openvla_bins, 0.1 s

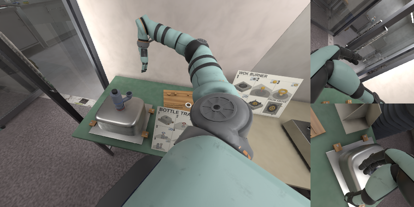R -74 -232 642, -23 25 94, 8 97 -23, 50, tips 13 8 104, 18 70 105, 3 71 105. L -445 58 286, 32 -79 53, 91 11 -39, 81, tips 13 10 103, 18 -89 104, 3 -89 105. Base. Head -46 49. Camera 708, 4 -63 -78

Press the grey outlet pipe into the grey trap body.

144 122 136 135 126 107 159 128 128 128 128 128 128 128 128 128 128 128 128 128 128 128 255 128 128 128 128 128 128 128 128 128 128 128 128 128 128
